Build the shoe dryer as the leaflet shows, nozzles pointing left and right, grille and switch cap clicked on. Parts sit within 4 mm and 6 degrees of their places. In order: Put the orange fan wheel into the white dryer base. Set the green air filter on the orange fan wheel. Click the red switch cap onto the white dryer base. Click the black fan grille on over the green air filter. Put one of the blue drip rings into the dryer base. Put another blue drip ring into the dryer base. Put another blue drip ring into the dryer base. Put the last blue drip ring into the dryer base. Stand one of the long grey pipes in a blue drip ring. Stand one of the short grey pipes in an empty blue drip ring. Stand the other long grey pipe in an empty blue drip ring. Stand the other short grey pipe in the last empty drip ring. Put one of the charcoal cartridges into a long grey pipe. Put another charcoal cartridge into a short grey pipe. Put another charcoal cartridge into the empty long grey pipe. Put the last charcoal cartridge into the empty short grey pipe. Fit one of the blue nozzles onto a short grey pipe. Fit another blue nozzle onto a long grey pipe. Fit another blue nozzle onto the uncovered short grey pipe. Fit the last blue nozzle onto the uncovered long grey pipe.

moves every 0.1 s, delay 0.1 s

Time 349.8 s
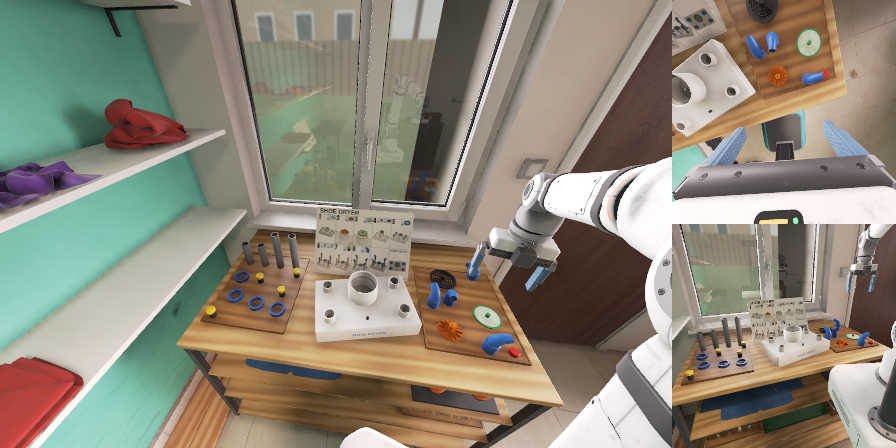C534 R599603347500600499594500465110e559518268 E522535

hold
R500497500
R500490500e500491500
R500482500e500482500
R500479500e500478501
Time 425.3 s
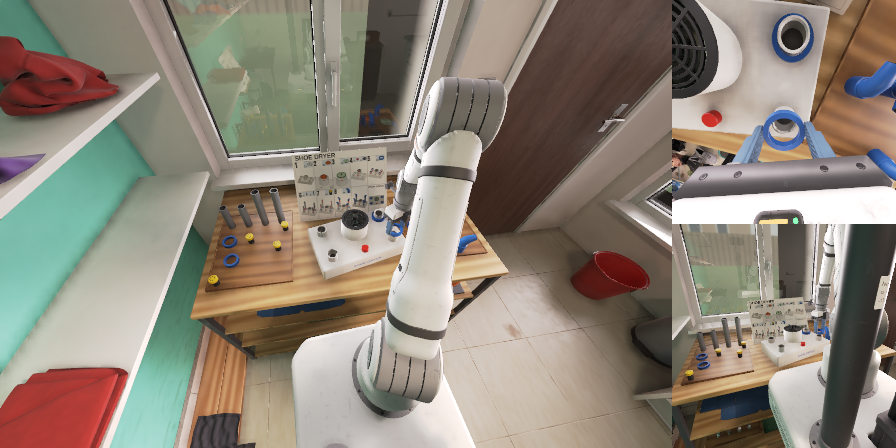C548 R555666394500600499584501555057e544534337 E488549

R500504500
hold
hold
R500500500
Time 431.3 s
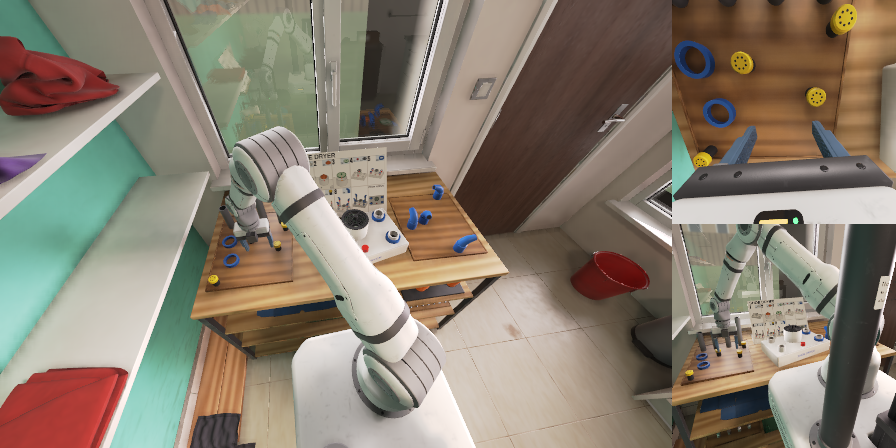C548 R423675375500600500597500523079e472551330 E488549

R446518494500503500500
R455515495500503500500
R468510497
R481506498500501501500
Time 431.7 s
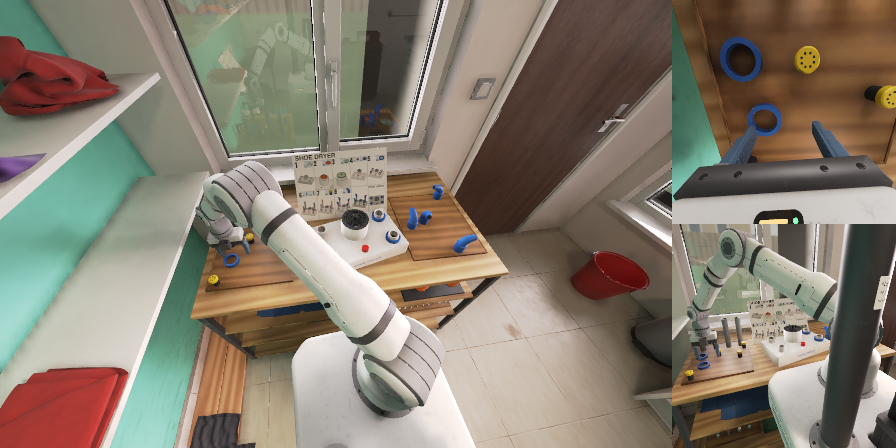C548 R400683372501600500598499519079e459566328 E488549

R490503499
R495501500
hold
R500500500
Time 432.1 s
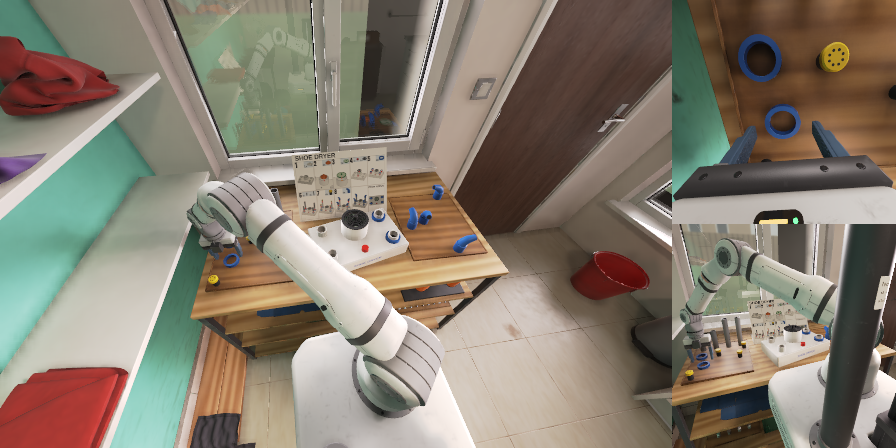C548 R394684371500600500598500518079e456570328 E488549

hold
R500500500
R500501500
R500506500
R500511499
R500515499
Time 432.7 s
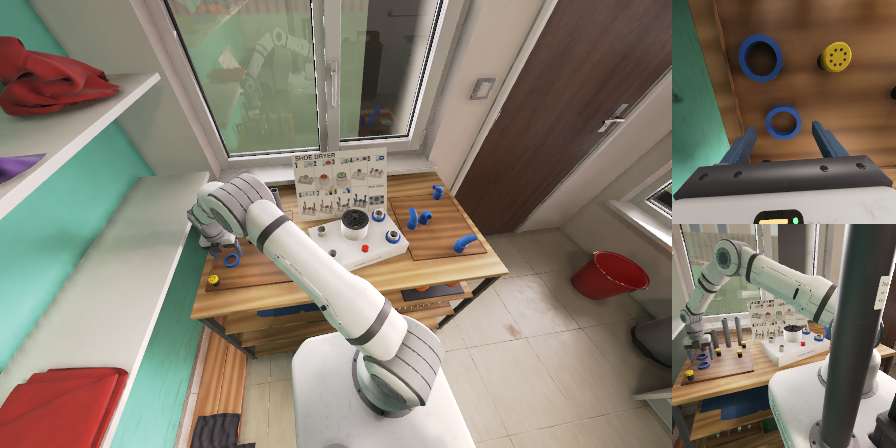C548 R394685371500600500598500518079e456571328 E488549

R500515500
R500511500
R500506500
R500502500
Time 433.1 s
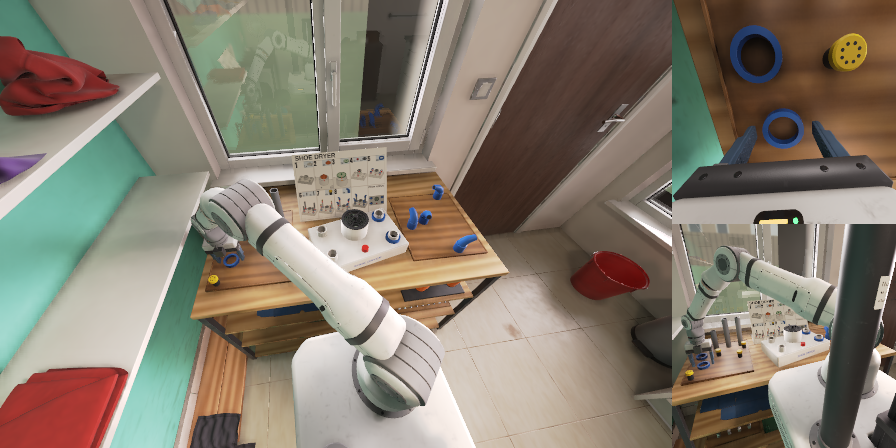C548 R394691371500600500598500518079e455575329 E488549

hold
R500500500500500500467
hold
hold
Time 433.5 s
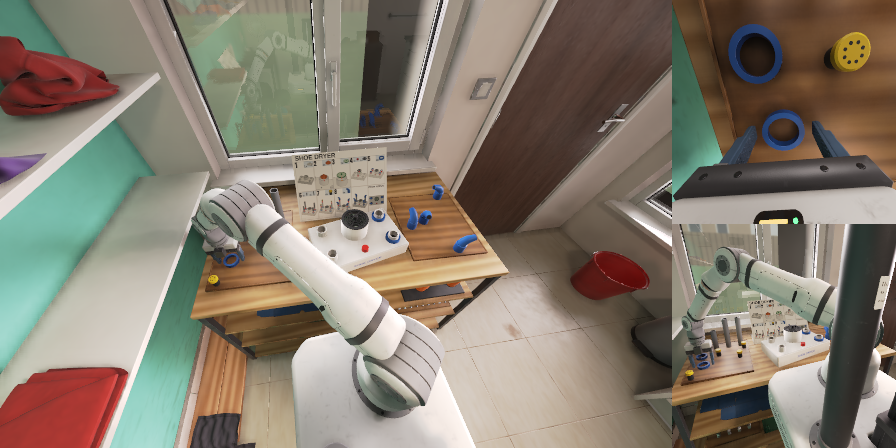C548 R394692371500600500598500518079e454575329 E488549

hold
hold
hold
hold
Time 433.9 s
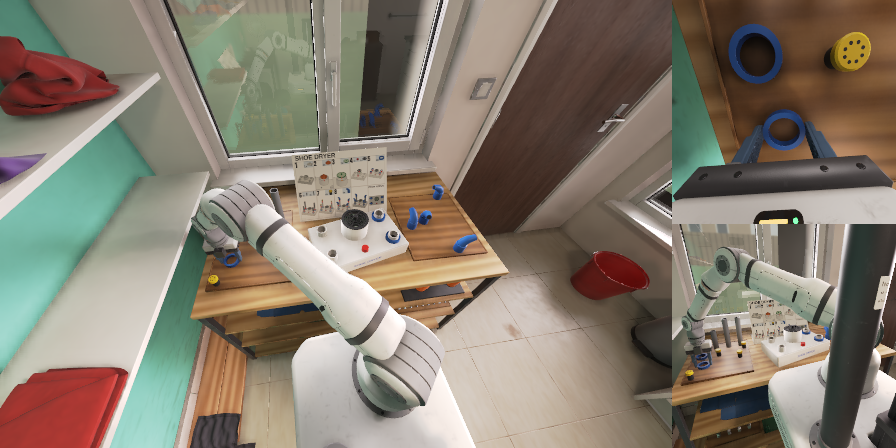C548 R394692371500600500598500518058e454575329 E488549

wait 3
R501492500
R502485500
R511481502
R522482505
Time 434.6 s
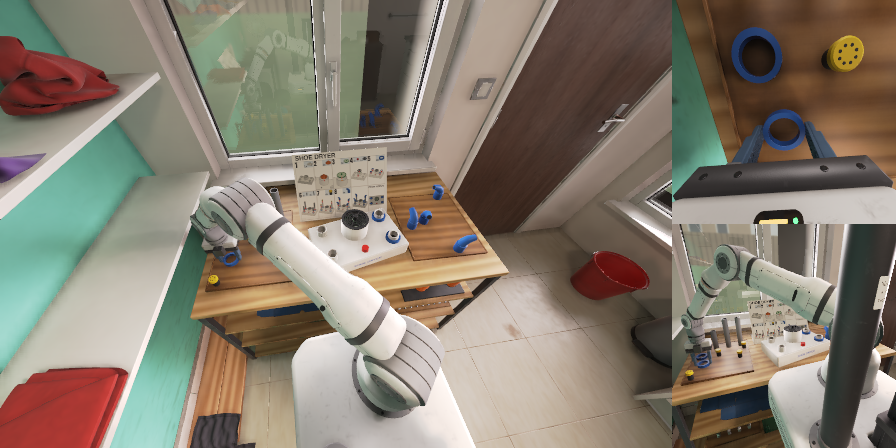C548 R394689371500600500598500518058e455573328 E488549

R537481510500499500500
R550480513500497500500
R558480515500496500500
R560481516500496499500
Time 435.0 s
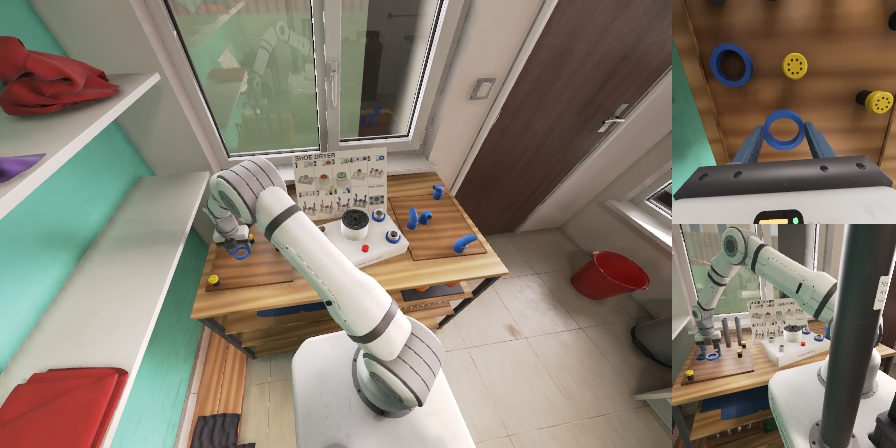C548 R409681375499600500598501520058e464561330 E488549

R560483516500496499500
R560483516500496499500
R561483516500496499500
R561484516500495499500
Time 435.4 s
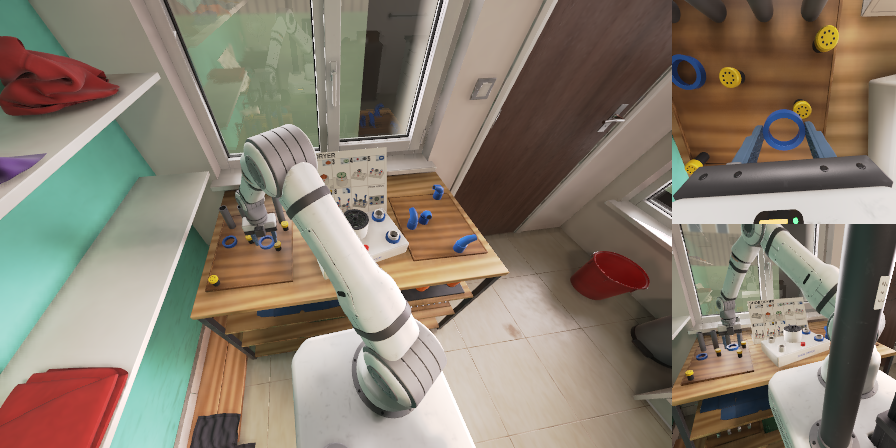C548 R434673383499600500597501526058e479549333 E488549

R560485516500495500500
R560485517500496500500
R560486516500496499500
R558488515500496499500
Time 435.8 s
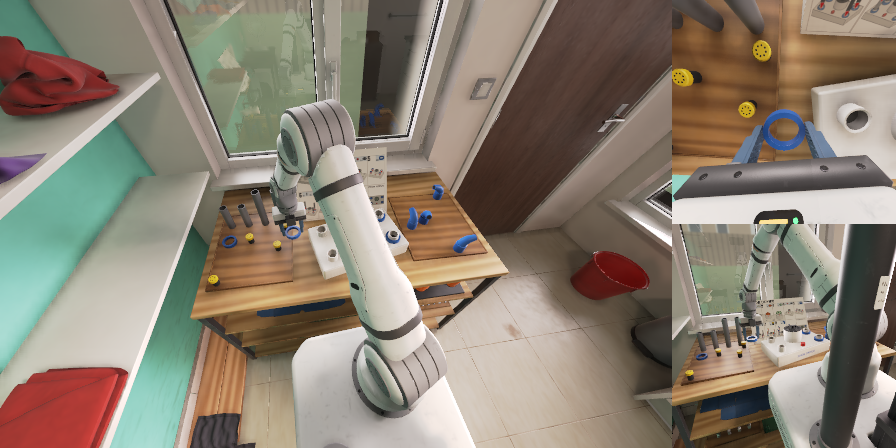C548 R456668389499600500595501531058e494540335 E488549

R550493513500497499500
R539497511
R523503507
R511508503
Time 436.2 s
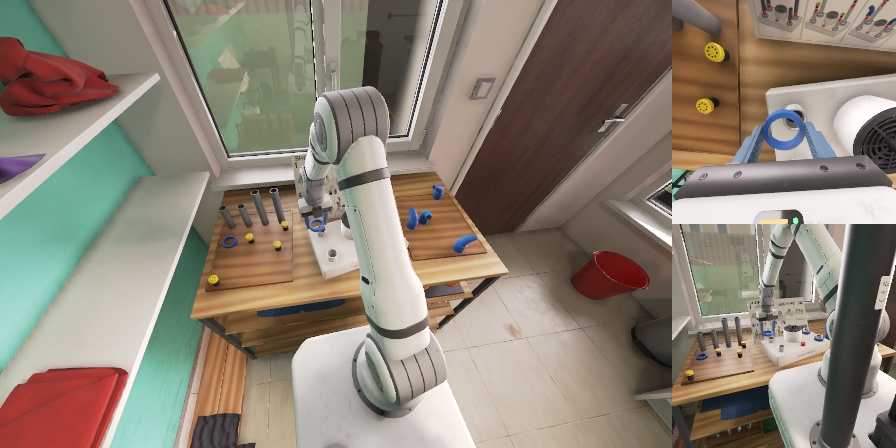C548 R481664397499600500593501536058e506537337 E488549

R503509501
R501506500501499500500
R500503500
R500502500500500500500
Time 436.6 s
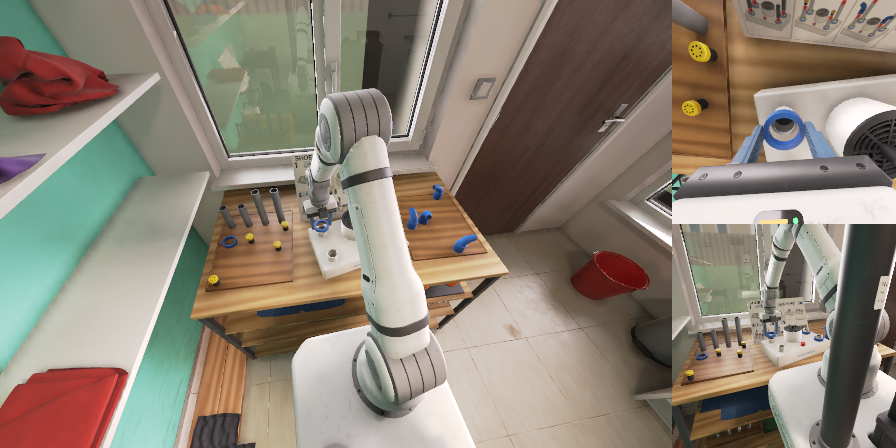C548 R484667398500600500593500536058e506538339 E488549

hold
hold
hold
hold
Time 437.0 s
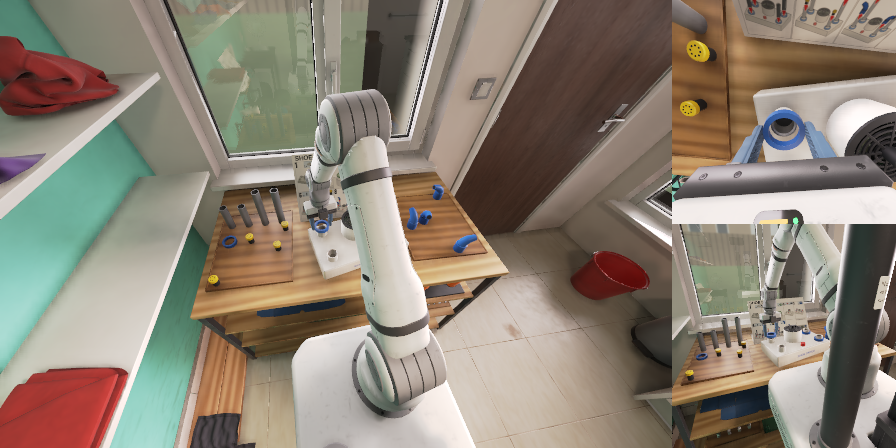C548 R484667398500600500593500537058e506539339 E488549

hold
R500501500
R500503499
R500505500
R500506500
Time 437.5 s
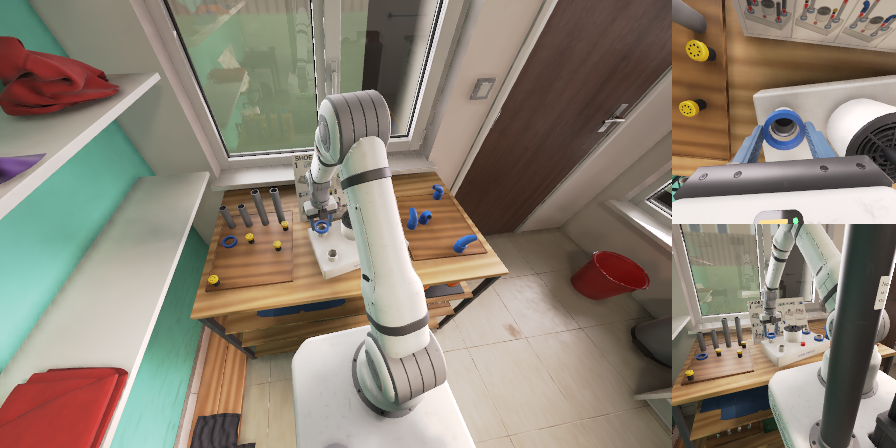C548 R484668398500600500593500536058e506539340 E488549

R500506500
R500505500
R500505500
R500505500
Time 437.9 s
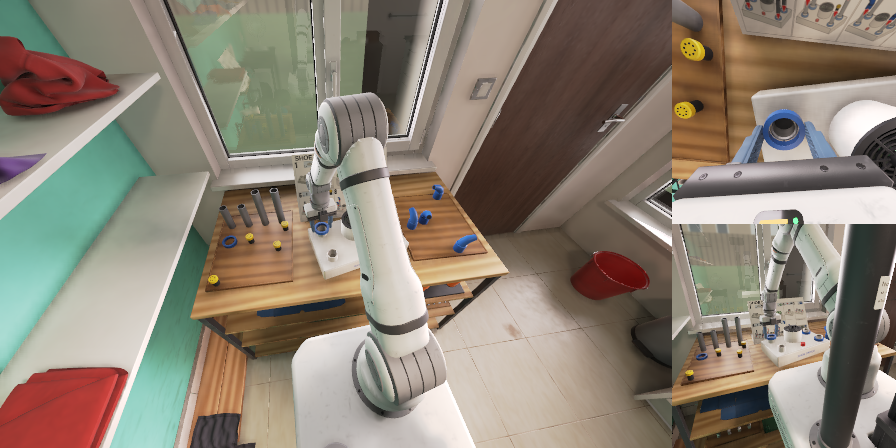C548 R484670398500600500593500536058e506540341 E488549

R500506500
R500506500
R500505500
R500505500
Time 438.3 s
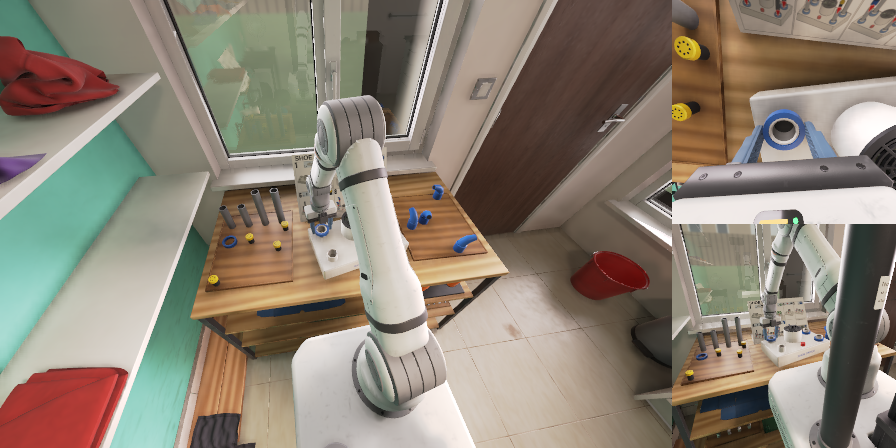C548 R484673398500600500593500536058e505542342 E488549

R500506499
R500506500
R500505500
R500503500
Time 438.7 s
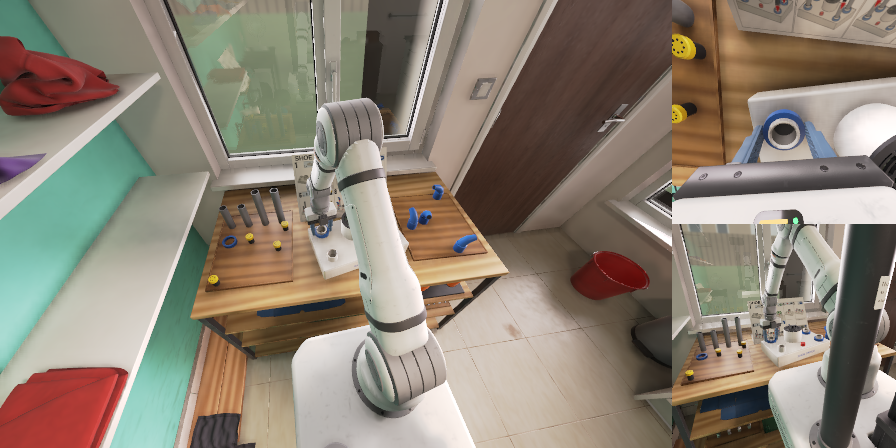C548 R483676398500600500593500536058e505543344 E488549

R500502499
hold
R500501500
hold
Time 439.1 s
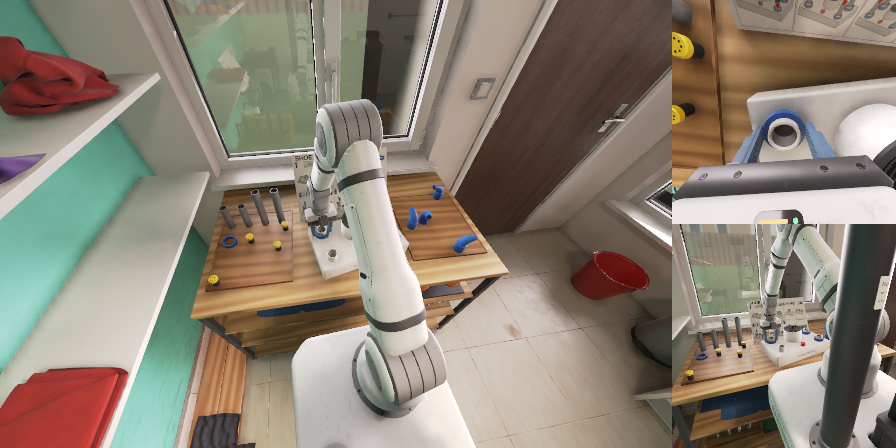C548 R483677397500600500593500536058e504544344 E488549

hold
hold
R500499500500500500513
hold
hold
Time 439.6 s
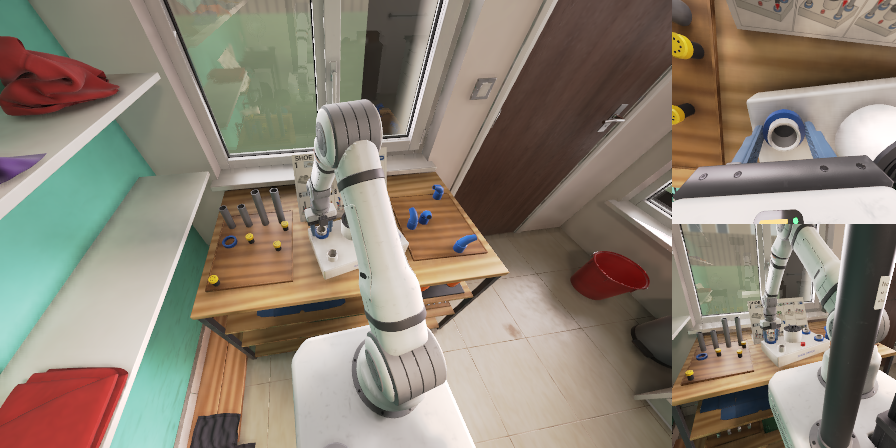C548 R483677398500600500593500536062e504544344 E488549

hold
R500496500
R500489499
R494482499
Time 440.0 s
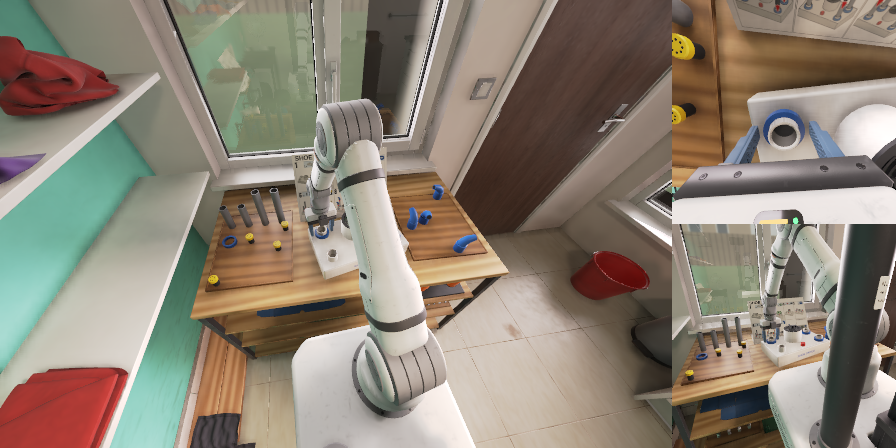C548 R483676398500600500593500536071e505543344 E488549

R485479499500499500500
R470481500501496500508
R456484500502493501500
R446489499503490501500
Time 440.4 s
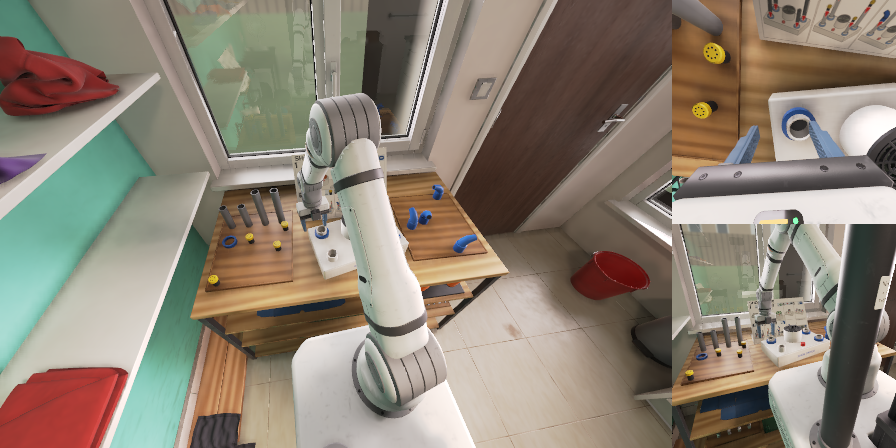C548 R474667397500600501592500540071e502540340 E488549

R442493500503488502500
R441496500503487502500
R442497500503486503500
R442499499504485503500
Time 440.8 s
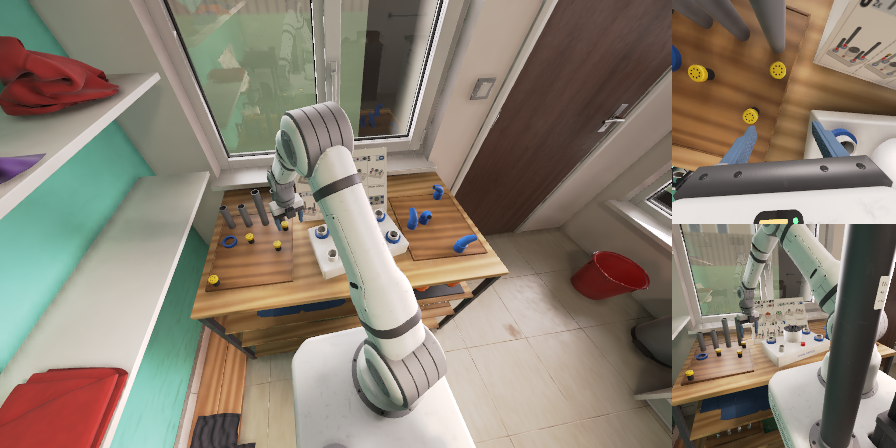C548 R450665396497600505583500556079e492542336 E488549

R442501500504485503500
R443504500503485503500
R443506500503485504500
R444509499503485504500
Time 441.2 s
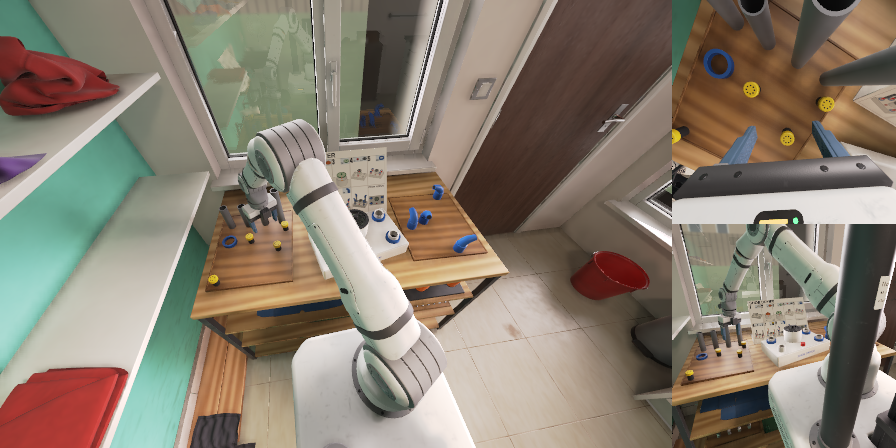C548 R425666396491599508569500573079e481549335 E488549

R444513499503486504500
R446520499503487504500
R449525500503487504500
R454527500502489503500
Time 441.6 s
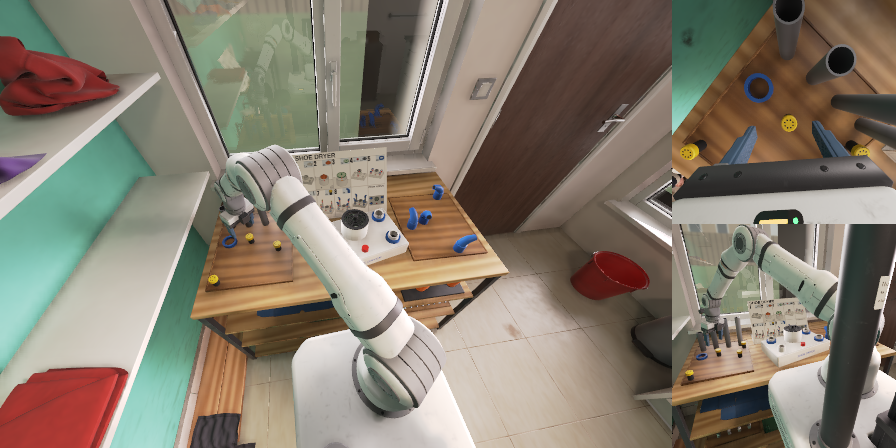C548 R405671395485598510554500584079e469560335 E488549

R461526500501491503500
R470521500501494502500
R481514500501496502500
R489508500
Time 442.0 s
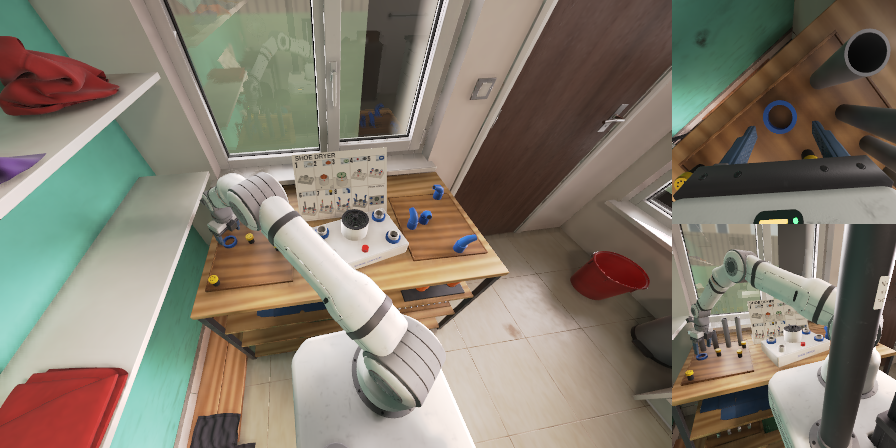C548 R387682394481598509542500591079e460576336 E488549

R495504500501499501500
R498502500
hold
hold
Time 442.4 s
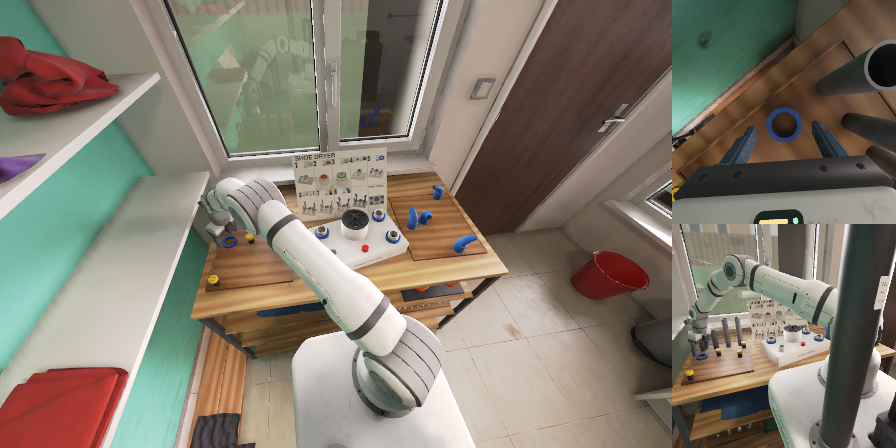C548 R384684394479597510540500591079e458579336 E488549

hold
R499505501
R499511501
R499516501
R499515501
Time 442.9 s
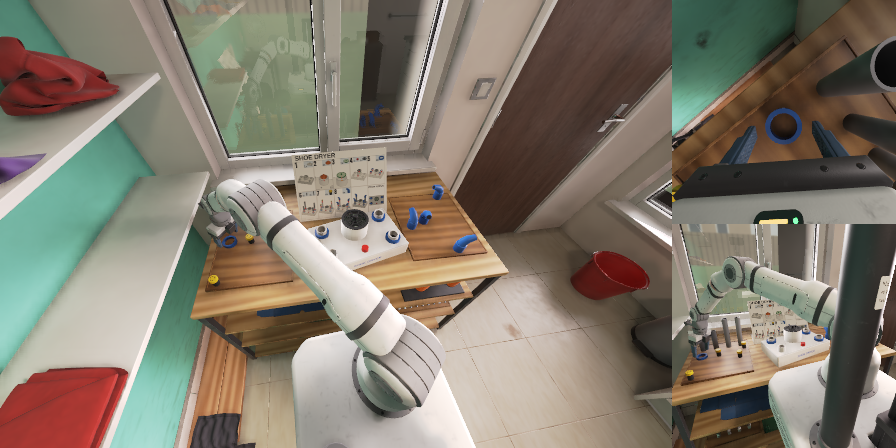C548 R384687394479597509540500591079e458581337 E488549

R500511500
R500506500
hold
R500501500
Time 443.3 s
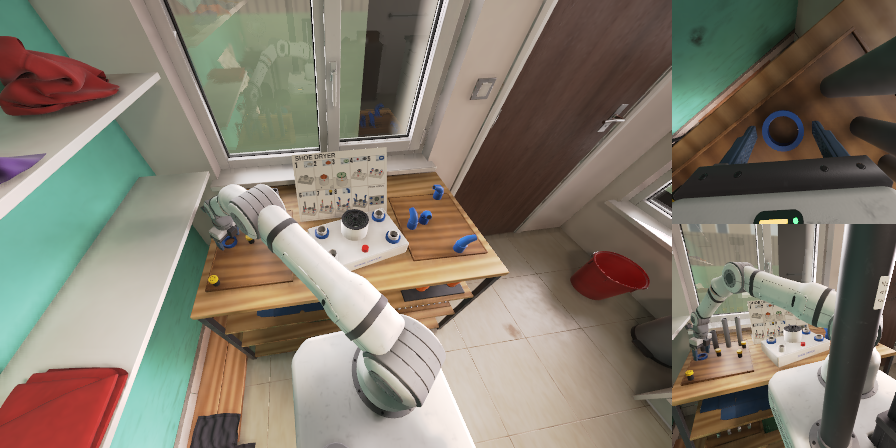C548 R384691394479597509540500591079e457585338 E488549

R500500500500500500467
hold
hold
hold
hold
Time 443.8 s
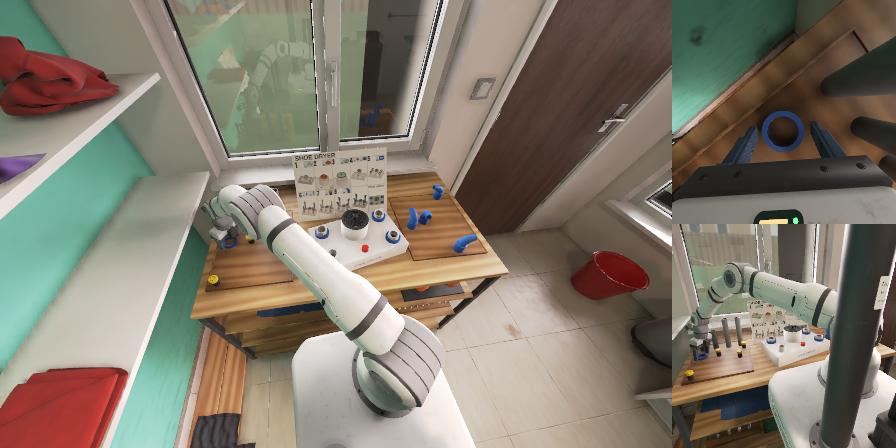C548 R384692394479597509540500591070e457585338 E488549

hold
hold
hold
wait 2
R500492500
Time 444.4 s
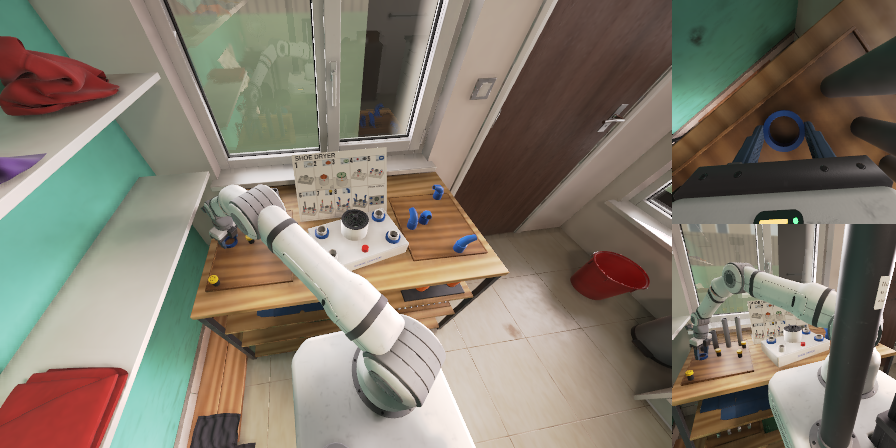C548 R384692394479597509540500591056e457585338 E488549

R501484500
R504476499
R508472498
R517470495
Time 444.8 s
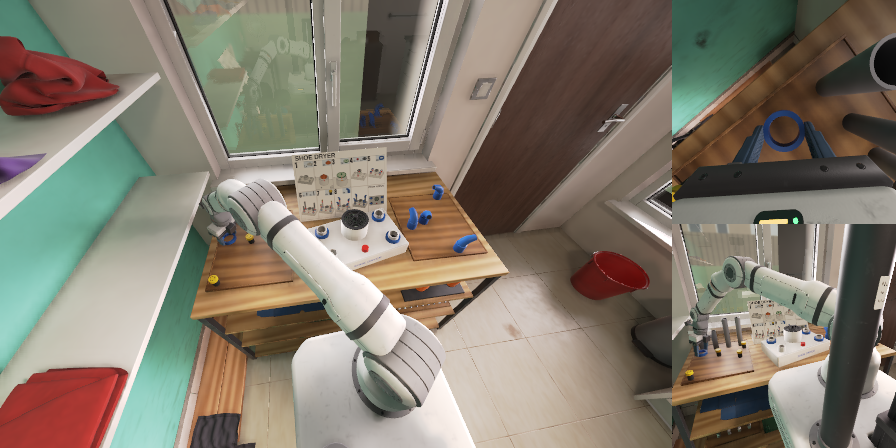C548 R385685394479597510540500591056e458581337 E488549

R527471493
R539474490
R548477487
R555481485
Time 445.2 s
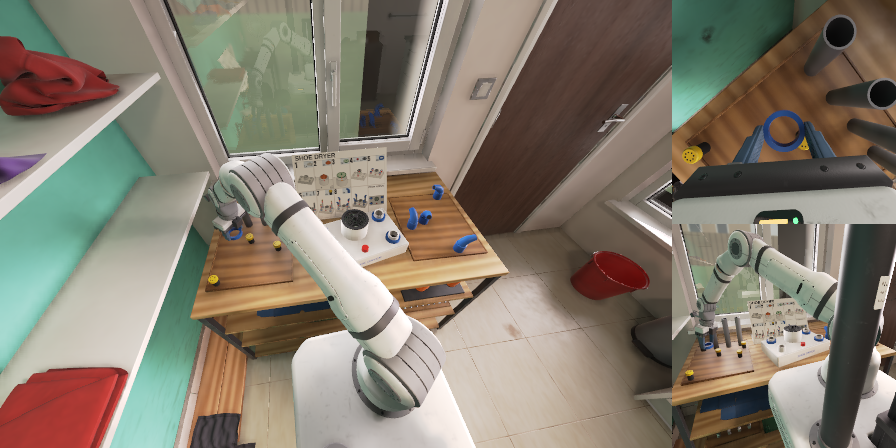C548 R398673391479597510540500591056e466564334 E488549

R559484485
R560488485
R560491484
R560493484
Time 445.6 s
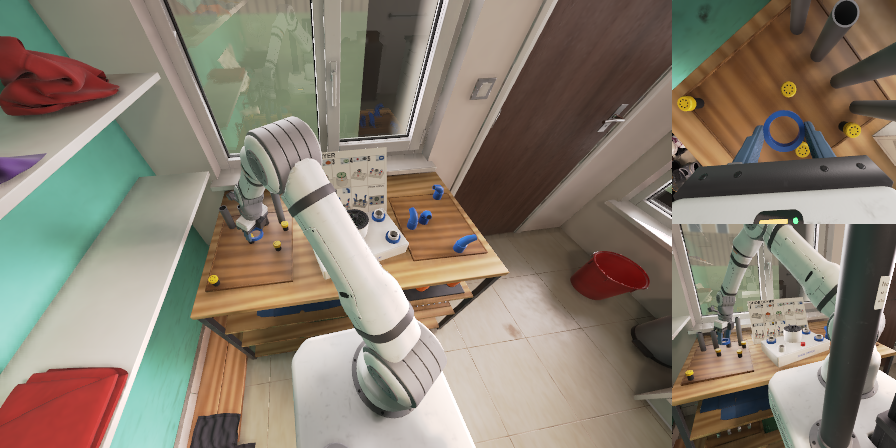C548 R423667385479597510540500591056e479546331 E488549

R560494485
R560495485
R559495485
R558495485
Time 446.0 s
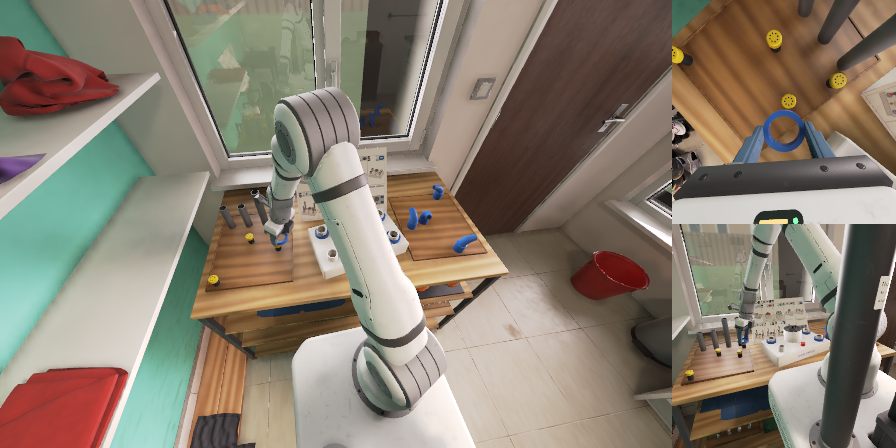C548 R449664380479597509540500591056e493534327 E488549

R558496485499501499500
R557497486
R557497486
R555498486
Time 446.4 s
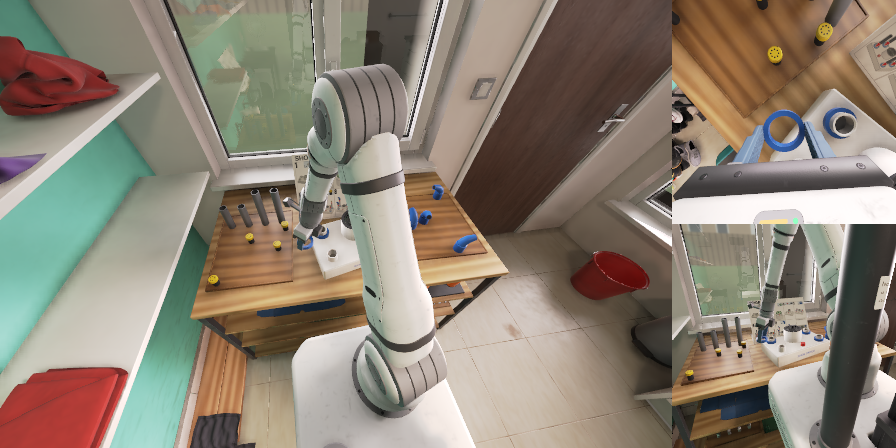C548 R473662374479597509541501591056e506527323 E488549

R551500487
R540504490
R528506493
R515508496
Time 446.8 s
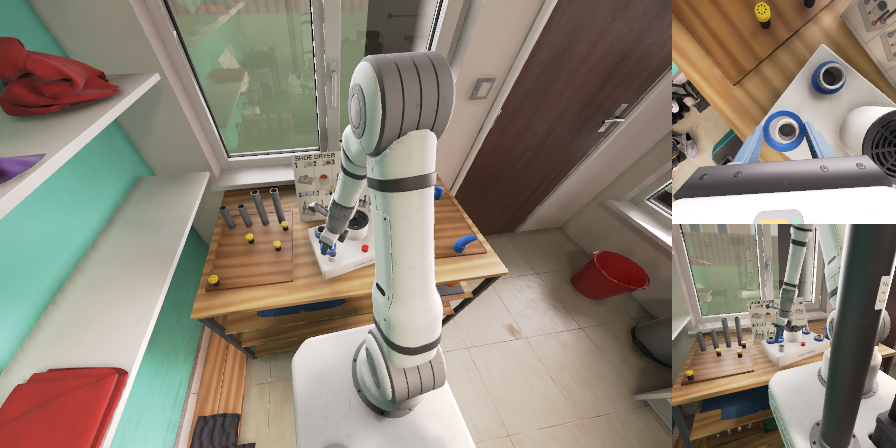C548 R493663370479597509541501591056e517523321 E488549

R506509499
R501508500
R499505500
R499503500
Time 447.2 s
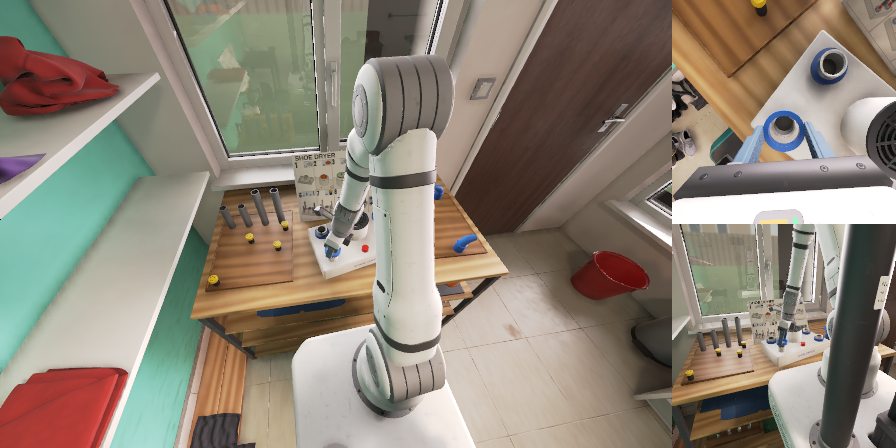C548 R495666369479597509541500591056e518525323 E488549

R500502500
hold
hold
hold
R500501500
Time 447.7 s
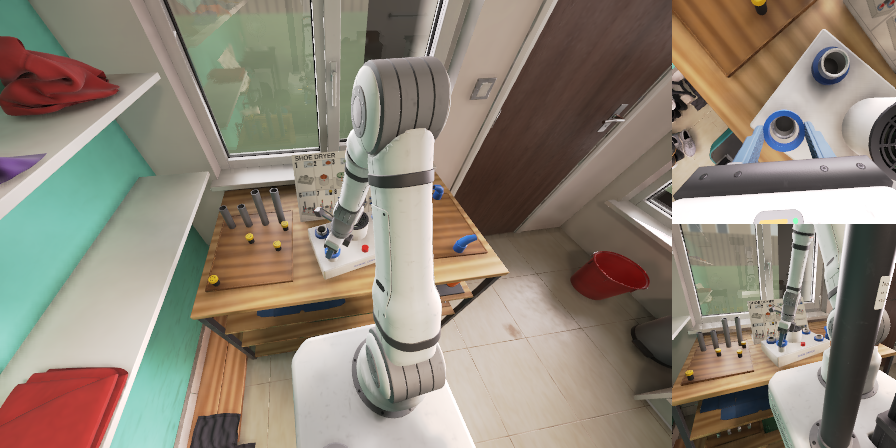C548 R495667369479597509541501591056e518525325 E488549

R500503500
R499505500
R499505501
R500505501
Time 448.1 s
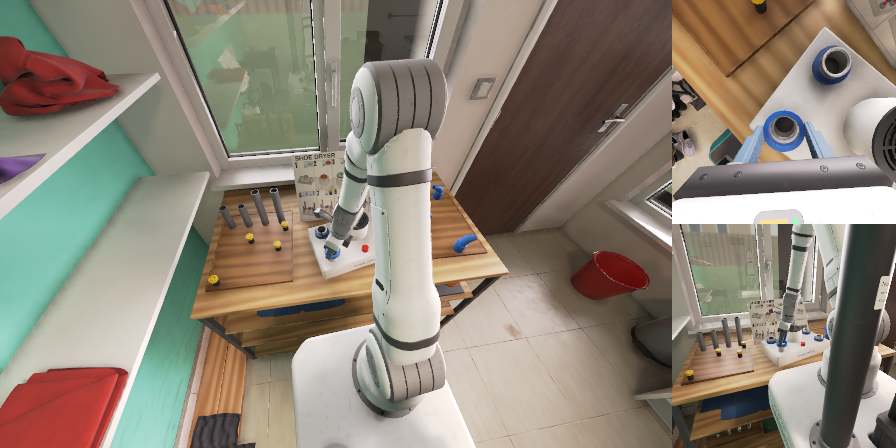C548 R495668369479597509541501591056e518526326 E488549

R500505500
R500505500
R500505500
R500505500
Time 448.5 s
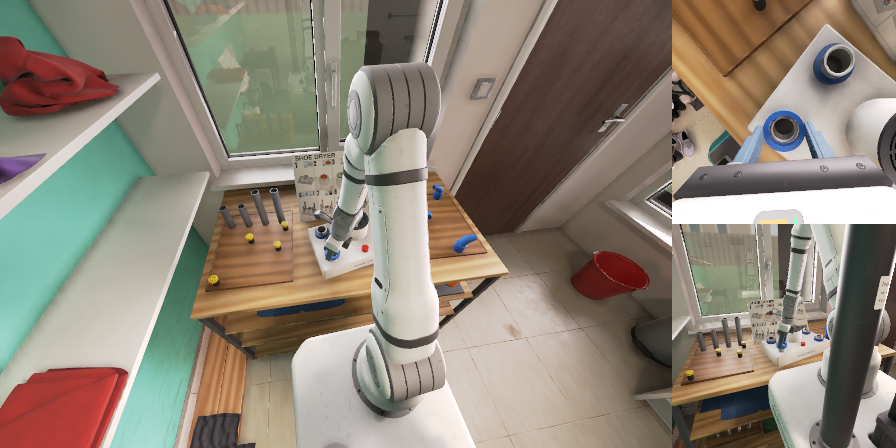C548 R495670369479597509541501591056e517527328 E488549

R500505500
R500505499
R500505500
R500505500
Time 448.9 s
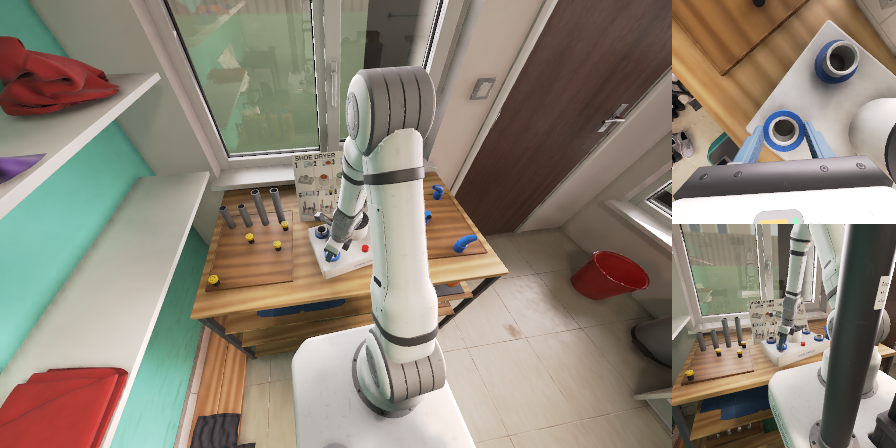C548 R495673369479597509541501591056e517529330 E488549

R500505500
R500505500
R500505500
R500505500
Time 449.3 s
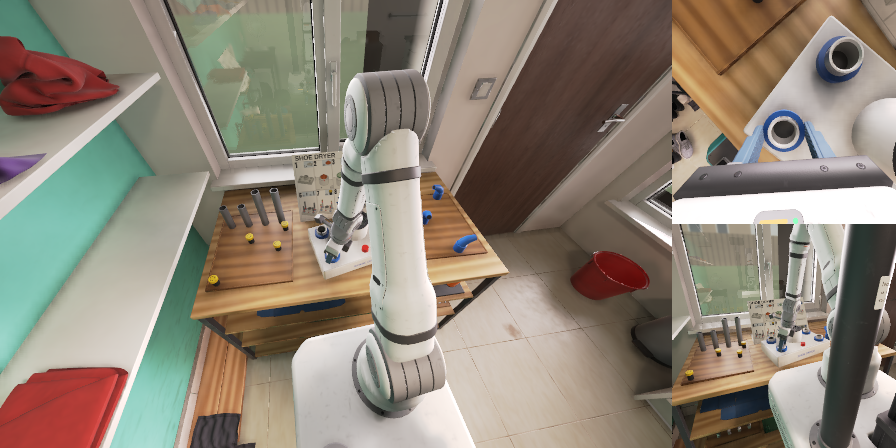C548 R495675369479597509541501591056e516530332 E488549

R500503500
R500502500
hold
R500501500
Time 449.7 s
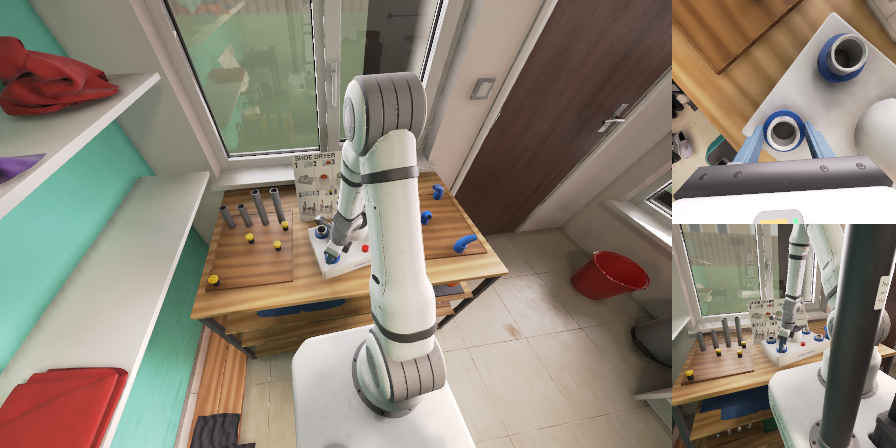C548 R495676369479597509541500591056e516531333 E488549

hold
hold
R500501500500500500515
hold
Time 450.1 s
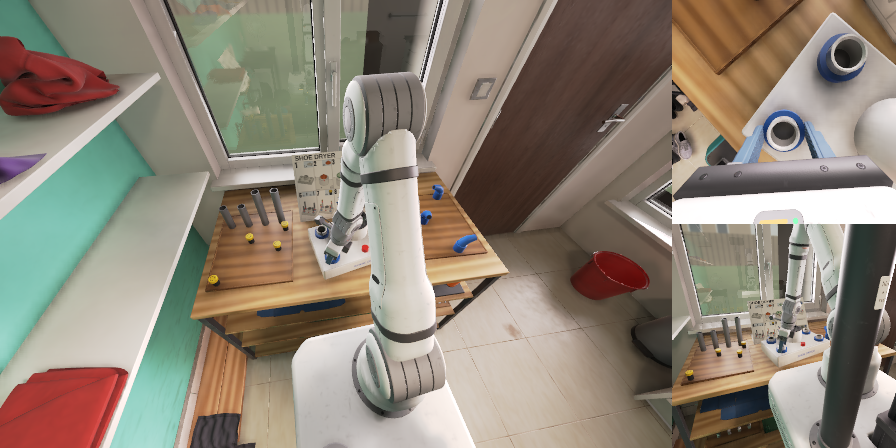C548 R495676369479597509541500591056e515531333 E488549

hold
hold
hold
hold
R500499500
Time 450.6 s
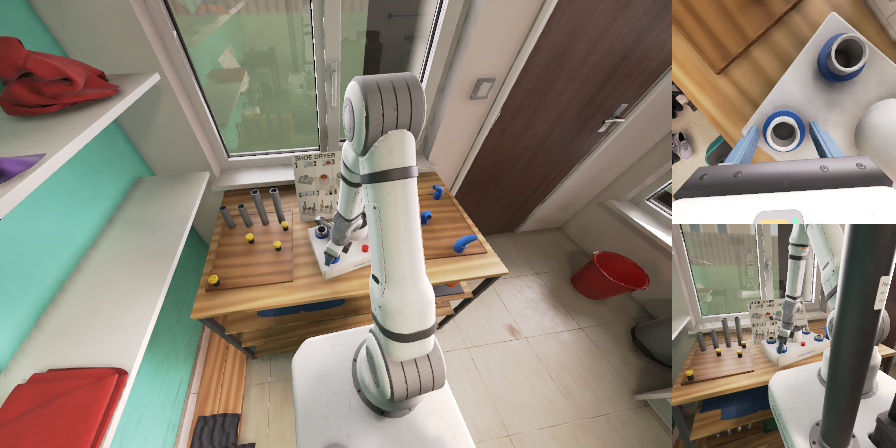C548 R495677369479597509541500591071e515531333 E488549

R500496499
R500492499
R499487501
R496484503500500500481
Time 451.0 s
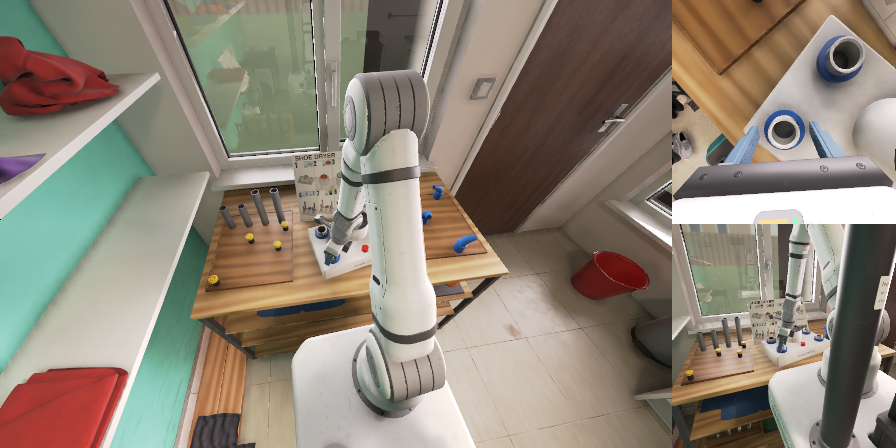C548 R495674369479597509541500591071e516530332 E488549

R489480508500501499500
R481477513500502499500
R475476517499503499500
R472475521499504498500
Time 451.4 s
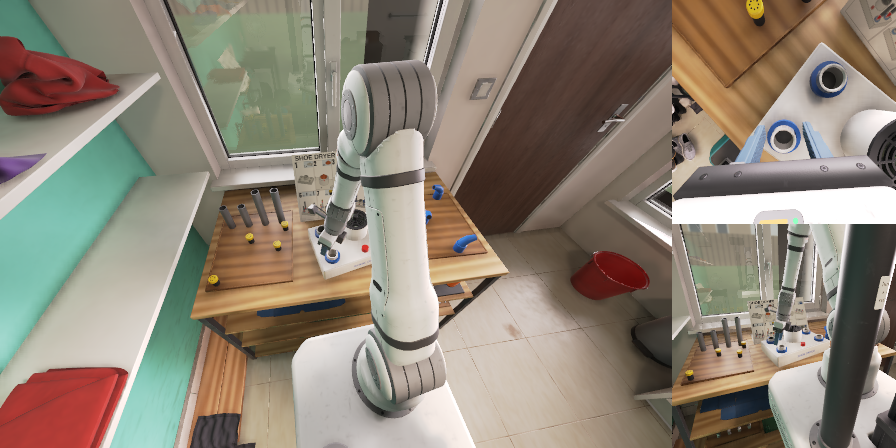C548 R490667372480598509542500591052e515526326 E488549

R469474523499506498500
R466473524498507498500
R464473526498508497500
R462474528498508497500
